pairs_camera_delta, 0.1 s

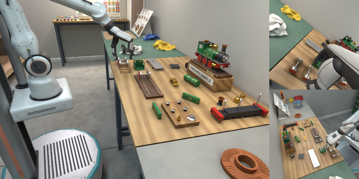R -68 -206 1072, -1 88 48, 98 -10 20, 47, tips 21 19 177, 21 113 178, 9 62 105, -14 58 94, -31 56 85. Base. Camera 1260, 1 -88 -48

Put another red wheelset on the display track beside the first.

position x=+0 y=+3 z=+1 grip=-1 thumb thumb_x=+0 thumb_y=+0 thumb_z=+0 index index_x=+0 index_y=+0 index_z=+0 middle middle_x=+0 middle_y=+0 middle_z=+0 ring ring_x=+0 ring_y=+0 ring_z=+0 little little_x=+0 little_y=+0 little_z=+0
